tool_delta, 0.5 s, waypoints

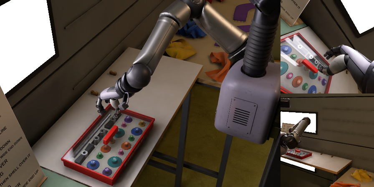R -99 766 881, -3 100 1, -88 -3 47, 34, tips 13 16 104, 20 63 106, 6 63 105, -8 34 55. Base. Camera 914, 0 61 79, 100 0 0

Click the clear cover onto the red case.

done
